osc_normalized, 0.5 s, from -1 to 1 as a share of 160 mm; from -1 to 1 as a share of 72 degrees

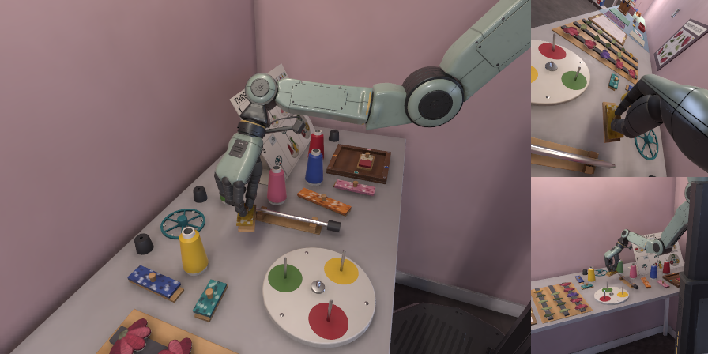R 548 395 916, 1 0 -100, -18 98 0, 2, tips 19 42 149, 21 71 150, 8 54 78, -14 51 69. Base. Camera 134 774 1363, 56 -62 -55, -75 -66 -3

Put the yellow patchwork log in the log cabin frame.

[-0.196, -0.364, 0.088, -0.003, -0.002, -0.308, 1.00, 0.000, 0.000, 0.000, 0.000, 0.000, 0.000, 0.000, 0.000, 0.000, 0.000, 0.000, 0.000, 0.000, 0.000, 0.000]
